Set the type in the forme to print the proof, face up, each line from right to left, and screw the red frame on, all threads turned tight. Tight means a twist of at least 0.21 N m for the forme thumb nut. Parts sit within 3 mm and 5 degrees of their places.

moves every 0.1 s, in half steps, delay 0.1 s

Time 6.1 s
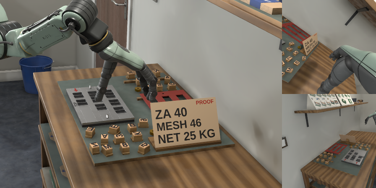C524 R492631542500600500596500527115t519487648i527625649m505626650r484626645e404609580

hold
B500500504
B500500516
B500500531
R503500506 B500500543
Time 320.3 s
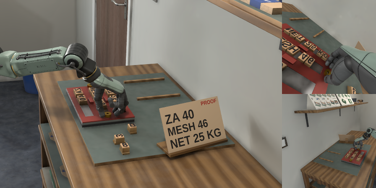C524 R477690636502600501595498532031t515528649i531578650m508578650r486548579e367648643

R498502428t501502500
R532504423m499493498
R547504461t499499500m499490497
R537502517i498493499m500498499
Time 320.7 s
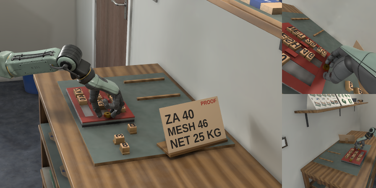C524 R476689628503600501595496532028t520535649i532584651m508580650r486548579e368648641

R503498568
R468498573i500500501m500501500
R449498537t508506500i500501500
R461500481t507508499
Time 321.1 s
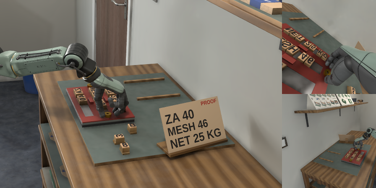C524 R477690636502600501595498532031t515528649i530578650m508578649r486548579e367648643

R498502430t502502500
R531504419t500501500
R549504459t499499500m499489498
R537504505500494502500i499493499m500497500
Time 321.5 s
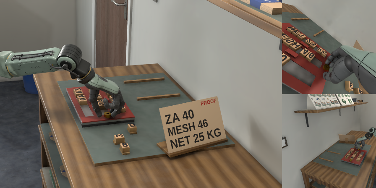C524 R476689628503600501594496533029t521534649i532584651m508580650r486548579e368648641

R505500534498480500500i500498500m500500501
R481498535498470498500m500501500
R478500517500470498500
R486500500502476500500t502503500
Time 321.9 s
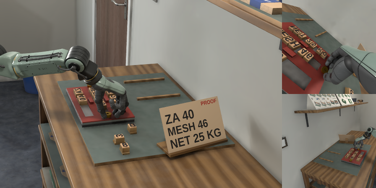C524 R478690632503600501589497545027t518532649i531578650m508578650r486548579e372647640

R495502495t502503500
Rt500501500
hold
hold
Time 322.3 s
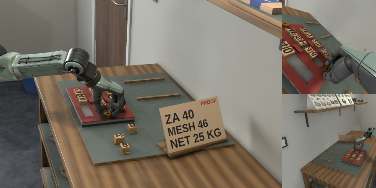C524 R477690632503600502584497554025t520534649i531578650m508578650r486548579e373647639

R500500500500498500500t500503500i500497500m500497500
R500500498500496500500t500505500i500495500m500495500
Rt500505500i500494500m500495500
R500500500500502500500t500501499i500498499m500499499
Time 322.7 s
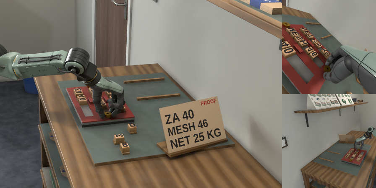C524 R477690632503600502583497555022t520536649i531577650m508576650r486548579e373647639

R500500500500514500500t501513496i499493497m500495497r500500498
R498500500500524500500t502525491i498487495m499490495r500500496
R498500500500530500500t504533487i497483494m499486494
R500498500500532500500t505531488r500500496
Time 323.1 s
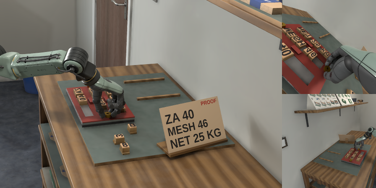C524 R477690632502600502588497547018t518538648i531575650m508574649r486548578e371647640

R500498502498532500500r500500497
R500498500498532498500t507530489r500500497
R500498500500532498500t508530488r500501497
R500498498500532500500
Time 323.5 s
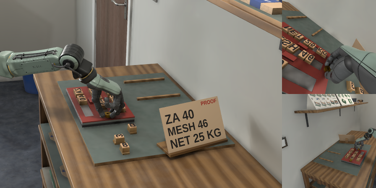C524 R476690632503600501597497524016t515539648i532574650m508573649r486548573e365648643

R500498498500532500500t511530489r500501497
R500498498500530500500
R501498496498520500500r500501497
hold
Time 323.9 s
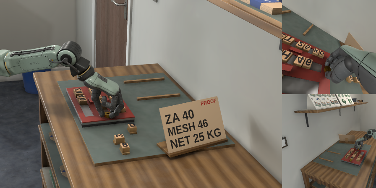C524 R476690632503600501600497501015t515540648i532574649m508574649r486549570e361648644

hold
R501500496500512500500t512529489m499486494r500502499
R499500496500524500500
R499500496500528500500
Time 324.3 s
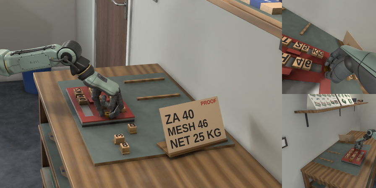C524 R476690632503600500600497495015t516540648i532574649m508574649r486551568e361648644

R499500496500528500500
R499500496500528500500
R499500496498528500500
R499500494498528500500t512530488i496484494
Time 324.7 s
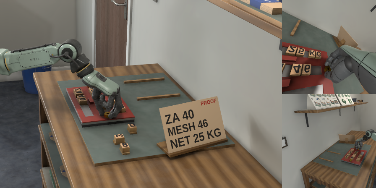C524 R476690633503600500597497476015t516540648i532574649m507574649r486552567e359648645

R499500494500528500500
R499500494500518502500
hold
Rt514530488
